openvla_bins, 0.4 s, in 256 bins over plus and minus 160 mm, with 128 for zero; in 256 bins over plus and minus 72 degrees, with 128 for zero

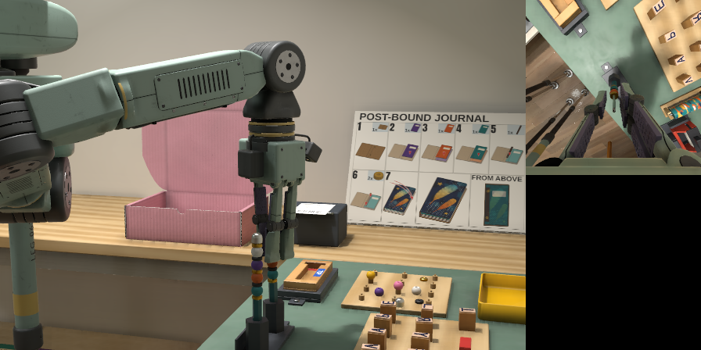R 12 98 1011, 0 99 14, 63 11 -77, 22. Camera 369, 0 -99 -14

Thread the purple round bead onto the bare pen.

128 116 126 128 128 128 47
